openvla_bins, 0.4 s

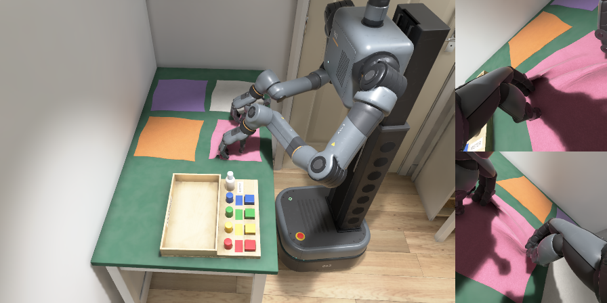R 58 -139 1540, 1 70 71, -100 -2 3, 0, tips 17 46 121, 24 57 124, 6 57 124, -13 52 121. L 26 -5 1436, 8 70 71, 100 -6 -5, 40, tips 17 -20 124, 26 -77 125, 6 -75 125, -15 -74 121. Base. Camera 1051, 0 -69 -72

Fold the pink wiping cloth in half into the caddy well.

128 128 128 128 128 128 0 128 128 128 128 128 128 128 128 128 128 128 128 125 127 126 128 128 129 101 128 128 128 128 132 127 128 129 128 128 128 128 128 128 128
